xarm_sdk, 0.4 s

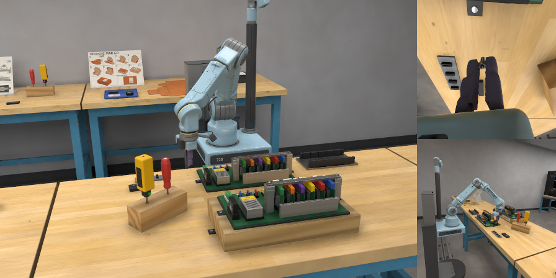R 506 -251 99, -1 -1 -100, 97 25 -1, 9. Base. Camera 1901 -507 686, -92 22 -33, 24 97 -2
arm.set_servo_cartesian([505.6, -250.8, 98.9, -179.6, 0.3, 104.3])
arm.set_gripper_position(110)
base.move(0.0, 0.0, 0.0)

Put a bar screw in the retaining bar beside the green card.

arm.set_servo_cartesian([518.3, -156.0, 128.0, -179.7, 0.4, 79.2])
arm.set_gripper_position(0)
